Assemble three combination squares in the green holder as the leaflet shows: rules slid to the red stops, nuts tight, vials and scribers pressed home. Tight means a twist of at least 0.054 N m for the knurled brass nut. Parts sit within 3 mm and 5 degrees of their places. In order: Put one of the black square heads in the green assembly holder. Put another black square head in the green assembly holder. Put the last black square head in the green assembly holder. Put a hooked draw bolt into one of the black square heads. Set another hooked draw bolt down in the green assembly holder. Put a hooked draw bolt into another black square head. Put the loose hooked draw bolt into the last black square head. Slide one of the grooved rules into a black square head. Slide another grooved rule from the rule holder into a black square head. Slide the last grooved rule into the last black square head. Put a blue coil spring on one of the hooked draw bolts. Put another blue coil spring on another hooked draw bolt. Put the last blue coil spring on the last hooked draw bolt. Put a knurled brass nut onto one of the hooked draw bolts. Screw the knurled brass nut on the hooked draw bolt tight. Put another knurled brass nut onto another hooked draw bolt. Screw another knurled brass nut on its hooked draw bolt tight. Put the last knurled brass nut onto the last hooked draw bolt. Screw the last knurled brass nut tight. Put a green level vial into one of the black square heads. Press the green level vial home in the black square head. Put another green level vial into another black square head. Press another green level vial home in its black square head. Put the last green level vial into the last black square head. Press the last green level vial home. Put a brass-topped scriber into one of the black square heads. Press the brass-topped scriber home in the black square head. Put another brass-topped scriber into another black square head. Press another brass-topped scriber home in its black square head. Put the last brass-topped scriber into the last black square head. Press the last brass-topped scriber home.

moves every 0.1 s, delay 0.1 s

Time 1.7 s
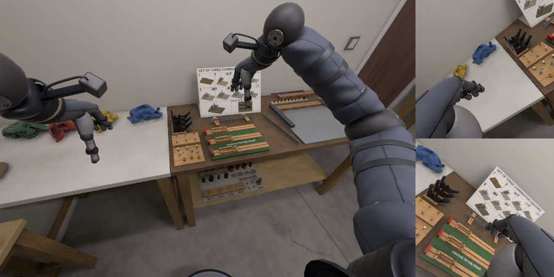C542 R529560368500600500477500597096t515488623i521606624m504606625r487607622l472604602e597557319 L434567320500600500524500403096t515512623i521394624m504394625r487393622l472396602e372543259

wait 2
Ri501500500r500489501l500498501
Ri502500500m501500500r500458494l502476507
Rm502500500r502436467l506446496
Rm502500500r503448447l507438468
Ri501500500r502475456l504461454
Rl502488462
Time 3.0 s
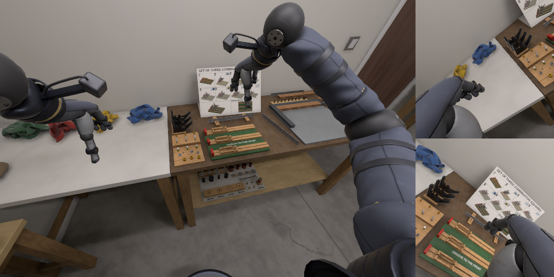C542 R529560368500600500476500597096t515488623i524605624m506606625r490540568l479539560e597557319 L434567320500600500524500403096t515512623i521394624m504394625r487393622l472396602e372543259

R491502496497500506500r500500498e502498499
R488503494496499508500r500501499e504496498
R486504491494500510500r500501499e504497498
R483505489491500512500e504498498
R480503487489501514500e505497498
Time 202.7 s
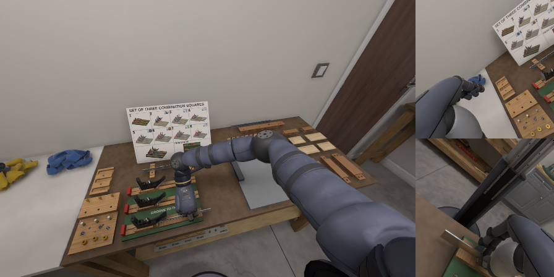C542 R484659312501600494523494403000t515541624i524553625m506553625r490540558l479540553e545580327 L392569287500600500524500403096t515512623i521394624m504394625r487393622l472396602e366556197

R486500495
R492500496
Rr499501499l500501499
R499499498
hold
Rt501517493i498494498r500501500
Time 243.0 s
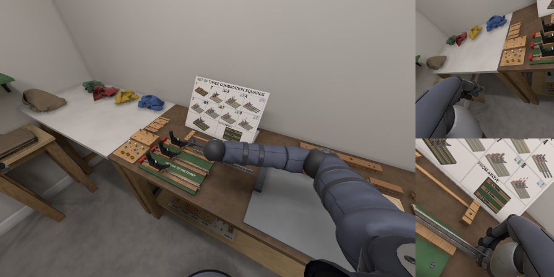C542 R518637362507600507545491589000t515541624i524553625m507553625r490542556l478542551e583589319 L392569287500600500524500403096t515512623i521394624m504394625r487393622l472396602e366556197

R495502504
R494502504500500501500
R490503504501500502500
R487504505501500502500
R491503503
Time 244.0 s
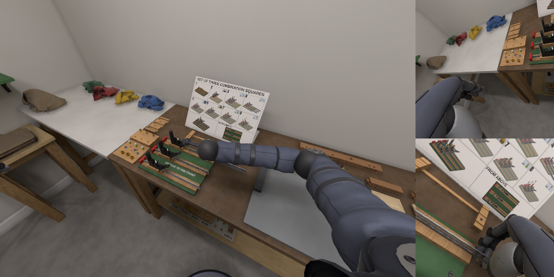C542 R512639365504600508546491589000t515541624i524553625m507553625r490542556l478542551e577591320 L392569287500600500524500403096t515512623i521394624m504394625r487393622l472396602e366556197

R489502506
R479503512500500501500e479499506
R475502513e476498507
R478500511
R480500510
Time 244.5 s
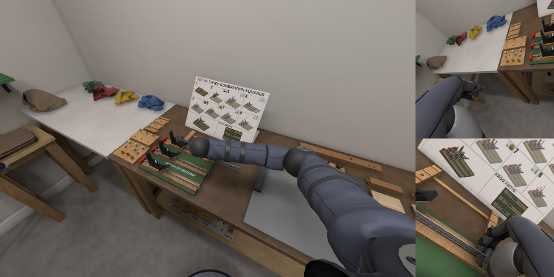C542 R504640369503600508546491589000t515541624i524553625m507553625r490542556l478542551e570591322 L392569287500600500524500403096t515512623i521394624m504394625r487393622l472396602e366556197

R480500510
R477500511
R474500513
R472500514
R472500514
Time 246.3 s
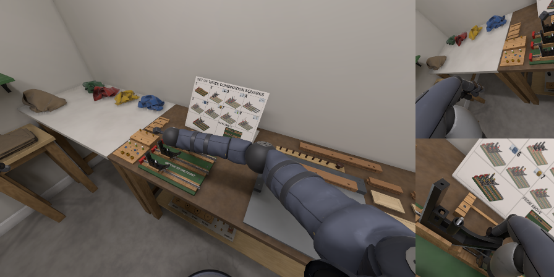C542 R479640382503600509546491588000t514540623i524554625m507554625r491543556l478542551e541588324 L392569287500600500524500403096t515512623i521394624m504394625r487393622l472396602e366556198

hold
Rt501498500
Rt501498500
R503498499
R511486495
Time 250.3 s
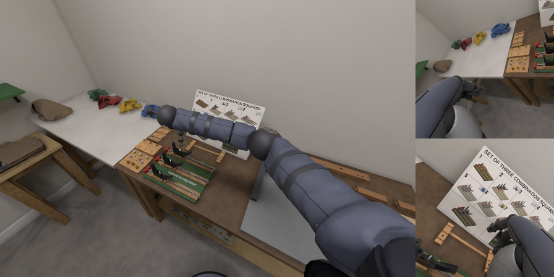C542 R479617382503600509546491588072t515488623i515605624m506544574r490540566l479539559e542579327 L392567287500600500523500403096t515512623i521394624m504394625r487393622l472396602e366556198

R501478500e500479500 L500478500e500478500
R500478500e500479500 L500477500e500478500
R500480500e499479500 L500479500e500479500
R500480500e499479500 L500480500e500479500
R500479500e500479500 L500479500e500479499
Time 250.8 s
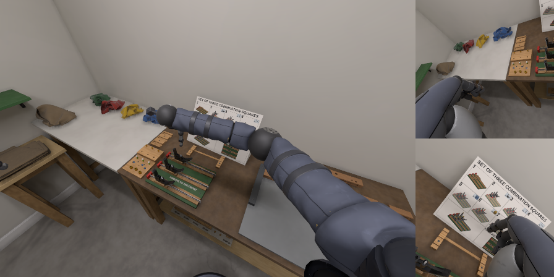C542 R479617382503600509546491588072t515488623i515605624m506544574r490540566l479539559e542579327 L392567287500600500524500403096t515512623i521394624m504394625r487393622l472396602e366556198

R500479499e500480500 L500480500e500479499
R500483499e500481500 L501483500e501480498
R501489500e500485499 L501489500e501484497
L500495500
hold
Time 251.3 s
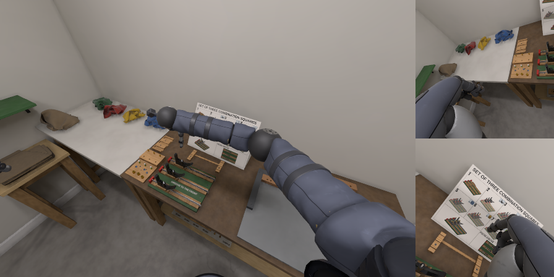C542 R479619382503600509546491588072t515488623i515605624m506544574r490540566l479539559e542579327 L392570287500600500524500403096t515512623i521394624m504394625r487393622l472396602e366556198

hold
L500499500
hold
hold
hold
R500499500
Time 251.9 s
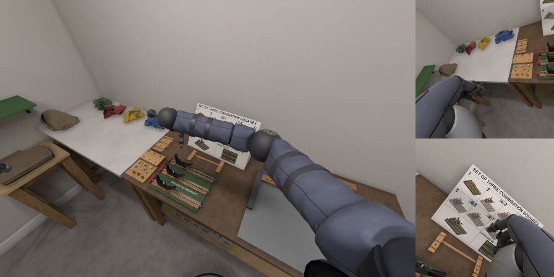C542 R479619382503600509546491588072t515488623i515605624m506544574r490540566l479539559e542579327 L392569287500600500524500403096t515512623i521394624m504394625r487393622l472396602e366556197

R499502496t500510502i500488502
R498510481500498500500t500516501i499482498
R498518467499496499500t500515500i500484496
R497523459499495499500t500511495i500488487
R496524455499494500500t500510489i501489485e509518495
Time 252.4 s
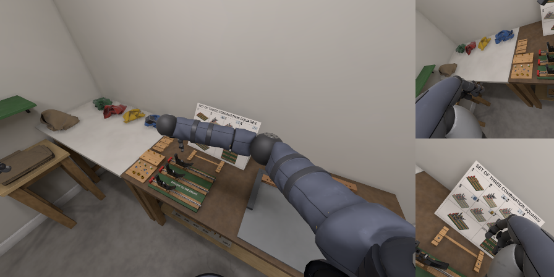C542 R478623374503600508543491590049t515502624i515588623m506544574r490540566l479539559e544583326 L392569287500600500524500403096t515512623i521394624m504394625r487393622l472396602e366556197

R496525454499494500500t501511484i501489488
R496525455499495500500t501510486i502490494
R496525455499495500500t501511492i501491499
R496524456499495499500t501510497i501489500
R496523459499495499500t501512499i500495500e498515492
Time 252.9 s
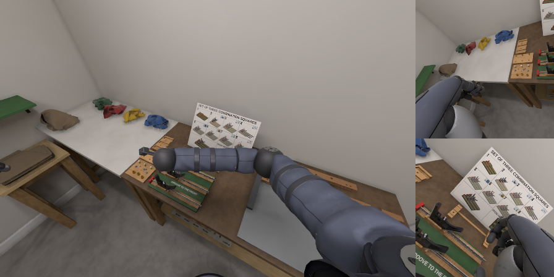C542 R476636350502600508534492594025t516518607i517571608m506544574r490540566l479539559e548593322 L392569287500600500523500403096t515512623i521394624m504394625r487393622l472396602e366556197

R497519466499496500500i501495500
R499510482499497500500
Rt500494500i501496499
Rt500493500i500499500
Rt500501500
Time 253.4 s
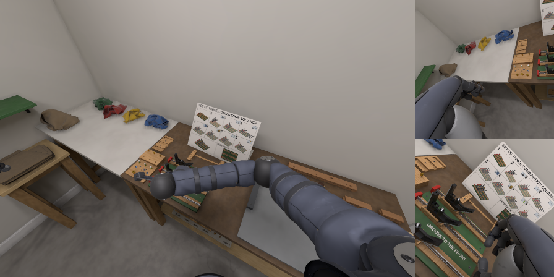C542 R475644336502600507527493596010t517529606i518564608m506544574r490540566l479539559e547599319 L392569287500600500523500403096t515512623i521394624m504394625r487393622l472396602e366556198

Rt500503500
Rt500504500
Rt500500499i500499499
Rt500504499i500495498m500500498r500500499l500500499 B500500505
Rt500501500i500499500m501500500r499500500l501500500 B500500515
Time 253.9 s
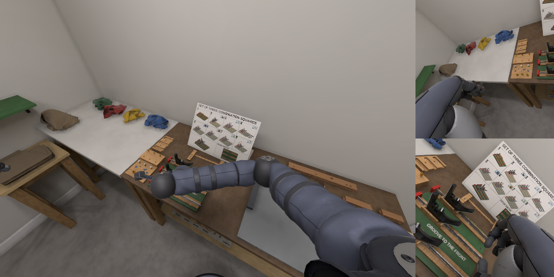C542 R475644336502600507527493596010t517528606i518563607m506544574r490540566l479539559e547599319 L392569287500600500523500403096t515512623i521394624m504394625r487393622l472396602e366556198

Rt500503499i500498499m500500499r500500499l500500499 B500500527
Rt500500501i499503501m500500501r500500501l500500501 B500500537
R498499498 L498500498 B500500546
Rm500500501 L499500498 B500500554
Ri500501500 B500500562
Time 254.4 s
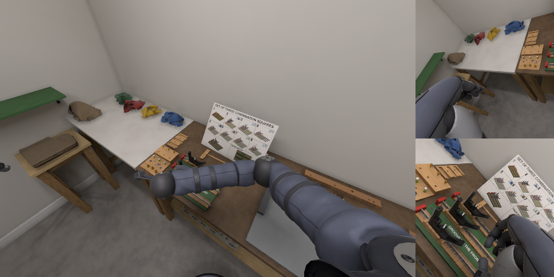C542 R474644336502600507527493596008t517530606i518563608m506543574r490540566l479539560e549599318 L392569287500600500524500403096t515512623i521394624m504394625r487393622l472396602e366556200

B500500568
L500499499 B500500573
R499500499 B500500576
B500500579
L500500499 B500500580
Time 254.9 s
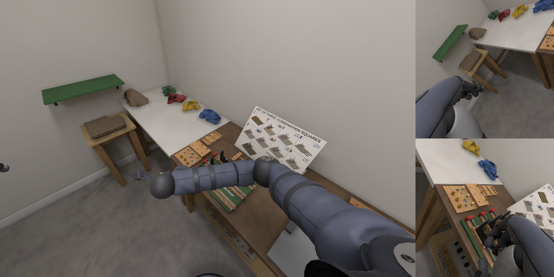C542 R474644336502600507527493596008t517530607i518564608m506543574r490540566l479539560e549599317 L392569286500600500524500403096t515512623i521394624m504394625r487393622l472396602e366556201

B500500579
B500500576
B500500573
B500500568
B500500561
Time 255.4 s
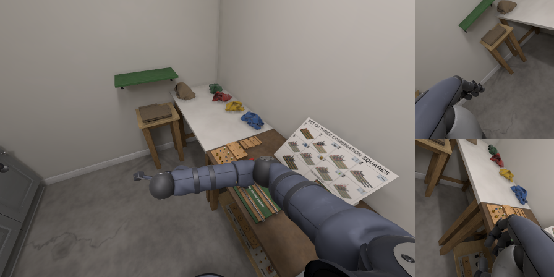C542 R474644336502600507528493596008t517530607i518564608m506543574r490540566l479539560e549599318 L392569286500600500524500403096t515512623i521394624m504394625r487393622l472396602e366556201

B500500553
R502500501 L501500501 B500500545
B500500536
B500500526
L502499501 B500500515
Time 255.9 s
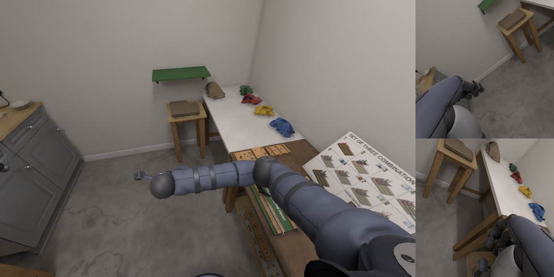C542 R475644336502600507527493596008t517530607i518564608m506543574r490540566l479539560e548599319 L392569287500600500524500403096t515512623i521394624m504394625r487393622l472396602e366556199

R502500500 L502499502 B501500505
B506500500
R501500501 B516500499
B526500499
B535500499
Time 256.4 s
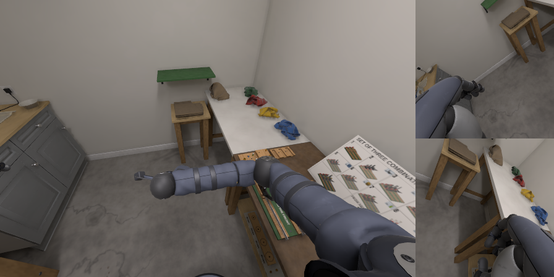C542 R475643337502600507527492596008t517530607i518564608m506543574r490540566l479539560e547599319 L392568287500600501523501403096t515512623i521394624m504394625r487393622l472396602e366556198

B543500499
B551500499
B557500499
B562500499
B565500500
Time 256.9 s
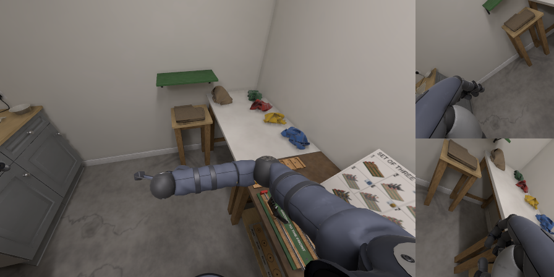C542 R475644336502600507527493596008t517530607i518564608m506543574r490540566l479539560e548599316 L392569287500600500524500403096t515512623i521394624m504394625r487393622l472396602e367556195

B568500500
B568500499
B567500499
B565500499
B561500499
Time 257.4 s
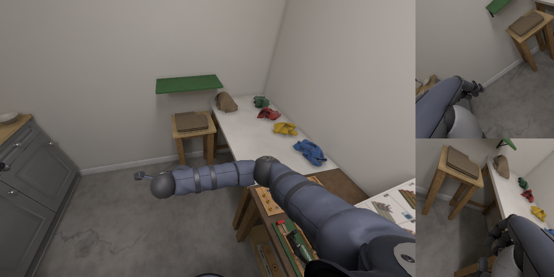C542 R475644336502600507527493596008t517530607i518564608m506543574r490540566l479539560e548599315 L392569287500600500523500403096t515512623i521394624m504394625r487393622l472396602e367556194

B555500499
B549500499
B542500499
B533500500
B524500500
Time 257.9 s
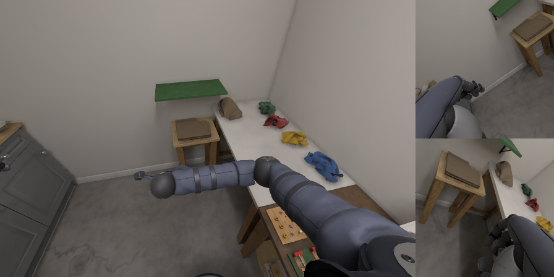C543 R475644336502600506527493596008t517530607i518564608m506543574r490540566l479539560e548599316 L392569287500600500523500403096t515512623i521394624m504394625r487393622l472396602e367556195

L501499496 B514500500
B505500499
B500500494
B499500486
B500500476
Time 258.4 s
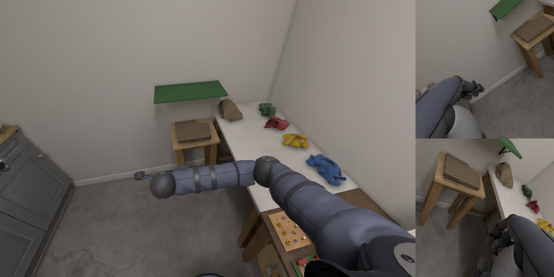C542 R475644336502600507527493596008t517530607i518564608m506543574r490540566l479539560e546599320 L392569287500600500524500403096t515512623i521394624m504394625r487393622l472396602e366556197

R501501502 L501500503 B500500466
B500500457
L502500502 B500500450
R502499500500501500500 B500500444
R502499499 L502499499 B500500437
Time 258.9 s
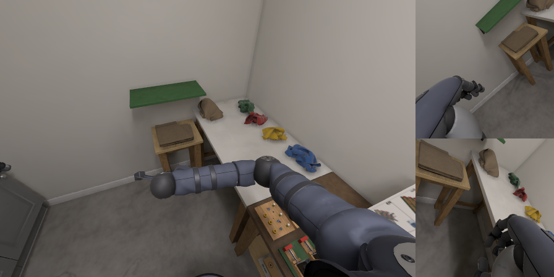C542 R475644336502600507528493596008t517530607i518564608m506543574r490540566l479539560e545599319 L392569287500600500523500403096t515512623i521394624m504394625r487393622l472396602e367556194

B500500432
B500500427
B500500423
B500500420
L501500500 B500500419
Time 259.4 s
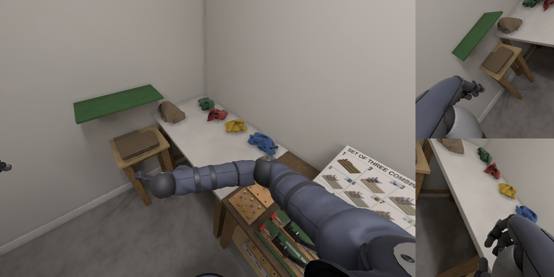C542 R475644336503600507528493596008t517530607i518564608m506543574r490540566l479539560e544599320 L392569287500600500523500403096t515512623i521394624m504394625r487393622l472396602e367556194

B500500419
R501500500 B500500419
B500500420
B500500423
B500500428
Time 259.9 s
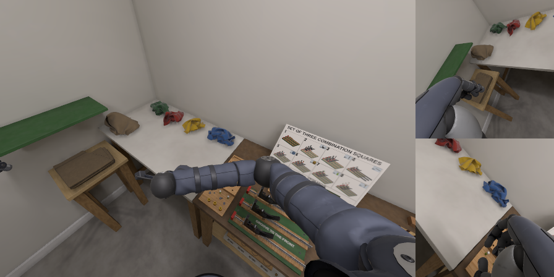C542 R475644336502600507528493596008t517530607i518564608m506543574r490540566l479539560e544599320 L392569287500600500523500403096t515512623i521394624m504394625r487393622l472396602e367556194

B500500432
B500500438
B500500444
R499499499 B500500452
B500500460
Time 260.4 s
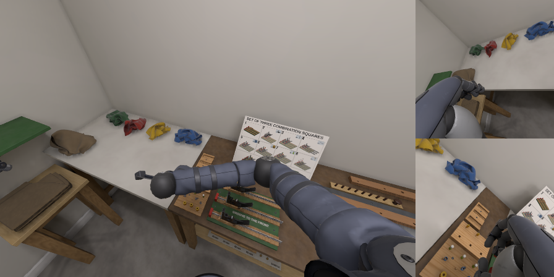C542 R475644336502600507528493596008t517530607i518564608m506543574r490540566l479539560e545599320 L392569287500600500523500403096t515512623i521394624m504394625r487393622l472396602e366556195

L499499498 B500500468
B500500477
R499500499 B500500486
R499500499500499500500
L499500499
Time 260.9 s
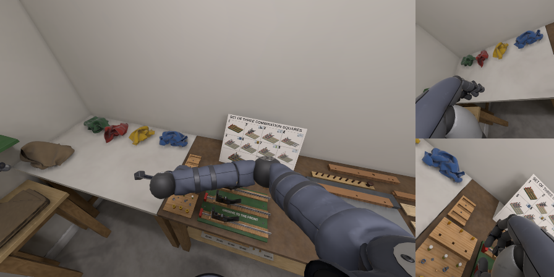C542 R475644336502600507528493596008t517530607i518564608m506543574r490540566l479539560e546599319 L392569287500600500523500403096t515512623i521394624m504394625r487393622l472396602e366556198

R500500500500500500500
hold
L501500500
R500500500
hold
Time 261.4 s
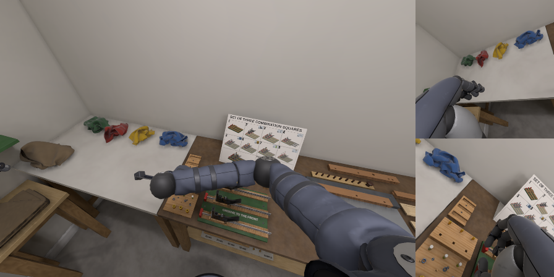C542 R475644336502600507528493596008t517530607i518564608m506543574r490540566l479539560e547599319 L392569287500600500524500403096t515512623i521394624m504394625r487393622l472396602e366556198

hold
R493516501499504500500
R487534503498509501500
R483544503498512501500
R481547504498513501500e471515482
R481548503498513502500
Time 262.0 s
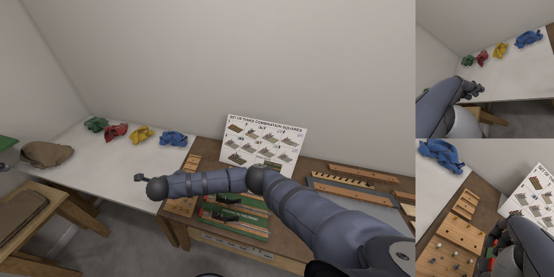C542 R470656337502600504539496592008t517530607i518564608m506543574r490540566l479539560e540604314 L392569287500600500524500403096t515512623i521394624m504394625r487393622l472396602e366556198

R483547503498513502500
R486545502499511501500
R490539502499509501500
R495523501
hold
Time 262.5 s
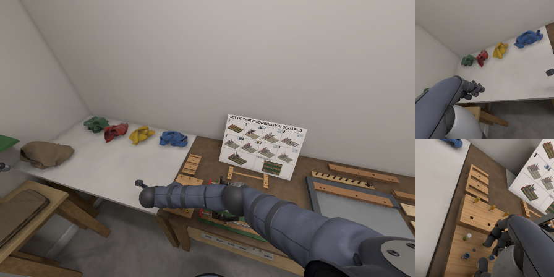C542 R462681339501600500558500582008t517530607i518564608m506543574r490540566l479539560e523611302 L392569287500600500524500403096t515512623i521394624m504394625r487393622l472396602e366556198

hold
R501500501
hold
hold
R496506501
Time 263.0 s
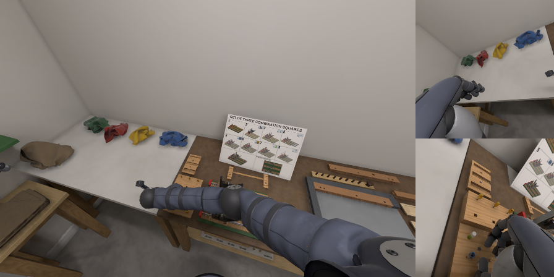C542 R461683339500600500558500581008t517530607i518564608m506543574r490540566l479539560e521611301 L392569287500600500523500403096t515512623i521394624m504394625r487393622l472396602e366556198

R493513503
R495515502
R499513501
R501508500
hold
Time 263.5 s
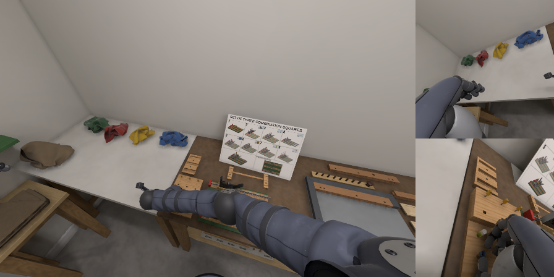C542 R459689340501600500558500581008t517530607i518564608m506543574r490540566l479539560e517611298 L392569287500600500524500403096t515512623i521394624m504394625r487393622l472396602e366556198

R500500500
hold
Rt500504500i500496501
Rt500505500
Ri500495500
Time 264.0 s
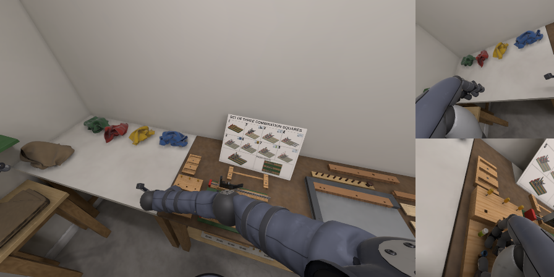C542 R459689340500600500558500581006t517532607i518562608m506543574r490540566l479539560e516611297 L392569287500600500523500403096t515512623i521394624m504394625r487393622l472396602e366556198

Rt500499500i500495500
Ri501495500
Rt500497499i500495500
Ri500495500
Ri500495500
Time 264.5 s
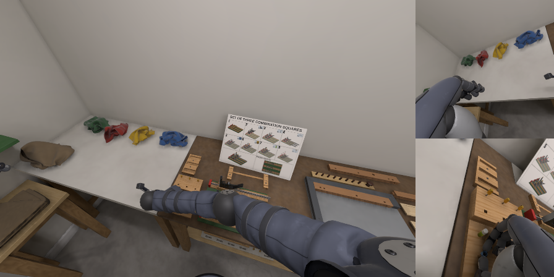C542 R459689340500600500558500581003t517531606i519555608m506543574r490540566l479539560e516611297 L392569287500600500524500403096t515512623i521394624m504394625r487393622l472396602e366556198

Rt500503499i500499499m500500499r500500499l500500499
Rm500500497r500500497l500500497
R500499499t500504500i500499499
R504492499m500500497r500500497
R509484497m500500497r500500497l501501498e519500514
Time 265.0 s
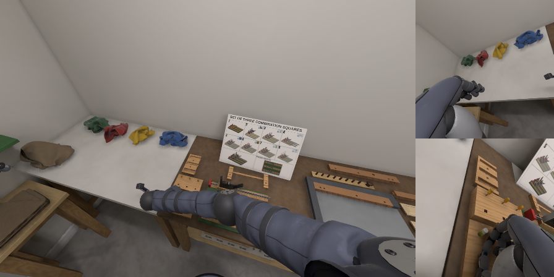C542 R460689340500600500558500581000t517534606i519554608m506543571r490540563l478539557e517611297 L392569287500600500524500403096t515512623i521394624m504394625r487393622l472396602e366556198

R520477492r500501498e534502519
R532472487e545504519
R539471484500501500500e549504516
R541472483e547502513
R541473483e545501510
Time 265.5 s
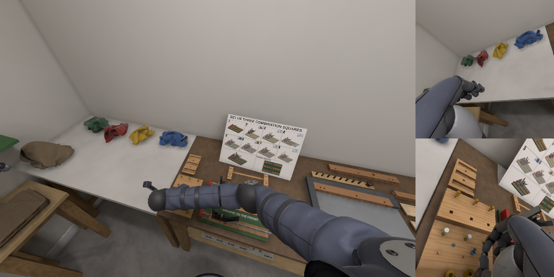C542 R474675334500600501559500581000t517534607i519555608m507544569r490541561l479540556e535613306 L392569287500600500523500403096t515512623i521394624m504394625r487393622l472396602e366556198

R541474482e543499507
R542477482e542497505
R543478482e539483515
R545481481e536469523
R546485481e535467520
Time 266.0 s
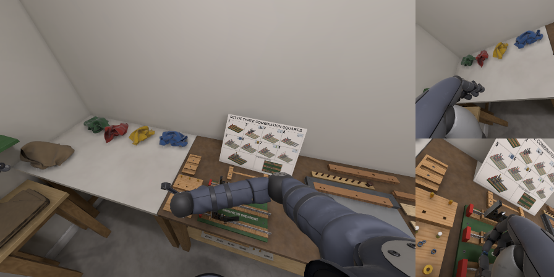C542 R496662324500600501559500581000t517534607i519555608m507544569r490541561l479540556e559610312 L392569287500600500523500403096t515512623i521394624m504394625r487393622l472396602e366556198

R546495481e537480507
R543507482499500499500e537494495
R531522487e525504490
R517531493e511508491
R506522497
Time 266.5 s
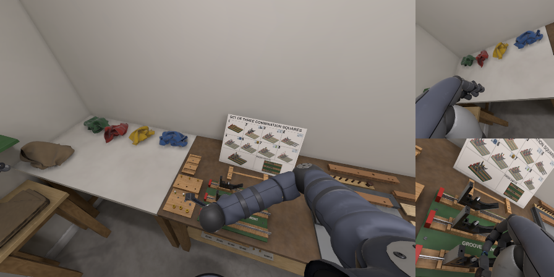C542 R517665315500600500559500581000t517534607i519555608m507544569r490541561l479540556e577601314 L392569287500600500523500403096t515512623i521394624m504394625r487393622l472396602e366556198

R500508499
hold
hold
R500501501503500498500
R499503502506500496500
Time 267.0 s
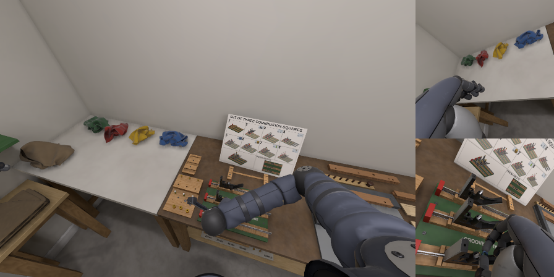C542 R518669315501600501559499581000t517534607i519555608m507544569r490541561l479540556e578603312 L392569287500600500523500403096t515512623i521394624m504394625r487393622l472396602e366556198

R498505501
R499507500
R500509500
R501509500
R501506500
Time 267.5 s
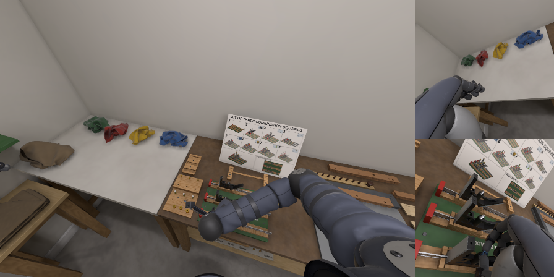C542 R517673315504600505559493581000t517534607i519555608m507544569r490541561l479540556e575605312 L392569287500600500523500403096t515512623i521394624m504394625r487393622l472396602e366556198

hold
hold
Rt500501499i500498499
Ri500499500
Rt500499500i500501500
Rt500497500i500502500
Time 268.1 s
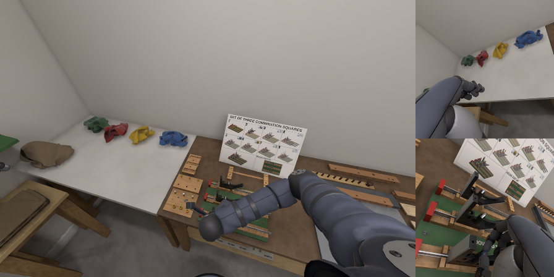C542 R517674315504600505559493581000t517534606i519555608m507544569r490541561l479540556e575606311 L392569287500600500523500403096t515512623i521394624m504394625r487393622l472396602e366556198

Rt500496501i499504500
Rt500495500i499505500
Rt500494502i499508500m500500502r500500502l500500502
Rt500494501i499506500r500499503
Rt501499500i500503500m500501503
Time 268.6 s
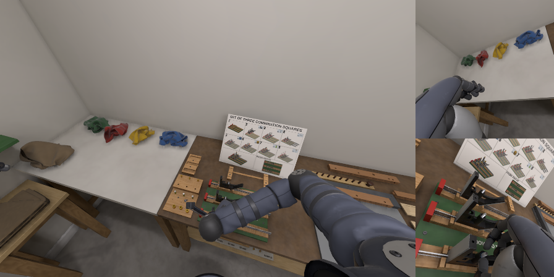C542 R517674315504600505559493581008t517529606i518561608m507543569r490541562l479540556e575606311 L392569287500600500524500403096t515512623i521394624m504394625r487393622l472396602e366556198

Rt500503499m500500504r500500502l500500502
Rr500500502
Rl500499501
Rt500501500l500499501
R500497500501501500500
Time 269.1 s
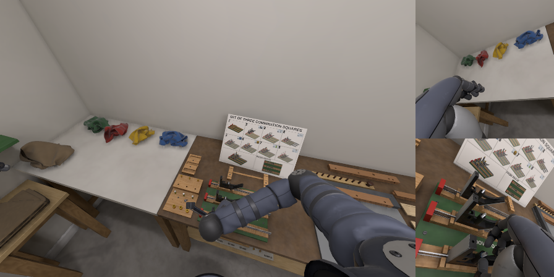C542 R517674315504600505559493581009t517530606i518564608m507543574r491540566l479540559e575606311 L392569287500600500524500403096t515512623i521394624m504394625r487393622l472396602e366556198

R499484500500504500500e498495503
R495470501499509501500e488479518
R487466506499514501500e471463531
R479471510499517500500e461462530
R470483513499518500500e459478517
